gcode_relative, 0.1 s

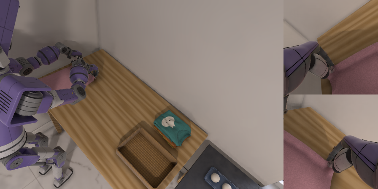R 615 17 815, 4 0 -100, 99 -14 4, 0, tips 14 46 121, 21 57 126, 4 56 125, -12 51 122. L 653 204 813, 4 -1 -100, -99 14 -4, 0, tips 15 -45 121, 18 -58 125, 3 -55 124, -13 -52 121. Base. Camera -110 -754 1888, 58 25 -77, 54 -83 13

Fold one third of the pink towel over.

T1 G91 G1 X-1.5 Y0.2 Z4.7 A-0.3 B-0.6 C0.1 S0.0
T1 M100 (thumb) -0.1 1.3 -0.2
T1 M100 (index) -0.2 -1.3 -0.5
T1 M100 (ring) 0.0 -1.3 0.0
T2 G91 G1 X-2.1 Y0.7 Z4.9 A0.0 B-0.5 C-0.2 S0.0
